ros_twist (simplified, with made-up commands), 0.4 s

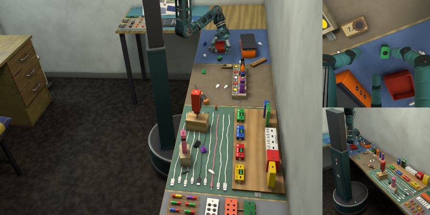R 305 70 90, 1 -1 -100, -40 91 -2, 65, tips 0 -41 153, 35 20 153, -36 21 153. Base. Camera -112 -1834 1148, -1 79 -61, 99 -7 -10

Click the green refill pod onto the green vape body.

twist: {linear: {x: -0.021, y: 0.046, z: -0.034}, angular: {x: -0.01, y: 0.00, z: -0.08}}
gripper: {position: 0.066}
thumb: {thumb_x: 0.000, thumb_y: 0.000, thumb_z: 0.000}
index: {index_x: 0.000, index_y: 0.000, index_z: 0.000}
middle: {middle_x: 0.000, middle_y: 0.000, middle_z: 0.000}
cmd_vel: {linear: {x: 0.000, y: 0.000}, angular: {z: 0.000}}
